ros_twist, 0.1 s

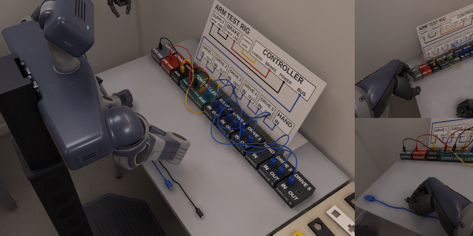R 252 288 15, -3 67 -74, 100 3 -2, 0, tips 15 35 123, 16 57 124, 7 44 70, -10 40 62, -21 40 56. L 379 431 312, 0 -35 -94, -100 0 0, 15, tips 15 -26 124, 16 -68 125, 6 -44 74, -10 -40 66, -21 -39 59. Base. Camera -115 -774 1117, 35 57 -74, 85 -53 0

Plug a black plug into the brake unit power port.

right_twist: {linear: {x: 0.001, y: 0.000, z: 0.007}, angular: {x: 0.00, y: 0.00, z: 0.00}}
right_gripper: {position: 0.000}
right_thumb: {thumb_x: 0.000, thumb_y: 0.000, thumb_z: 0.000}
right_index: {index_x: 0.000, index_y: 0.000, index_z: 0.000}
right_middle: {middle_x: 0.000, middle_y: 0.000, middle_z: 0.000}
right_ring: {ring_x: 0.000, ring_y: 0.000, ring_z: -0.015}
right_little: {little_x: 0.000, little_y: 0.000, little_z: 0.000}
left_twist: {linear: {x: 0.000, y: 0.000, z: 0.000}, angular: {x: 0.00, y: 0.00, z: 0.00}}
left_gripper: {position: 0.014}
left_thumb: {thumb_x: 0.000, thumb_y: 0.000, thumb_z: 0.000}
left_index: {index_x: 0.000, index_y: 0.000, index_z: 0.000}
left_middle: {middle_x: 0.000, middle_y: 0.000, middle_z: 0.000}
left_ring: {ring_x: 0.000, ring_y: 0.000, ring_z: 0.000}
left_little: {little_x: 0.000, little_y: 0.000, little_z: 0.000}
cmd_vel: {linear: {x: 0.000, y: 0.000}, angular: {z: 0.00}}
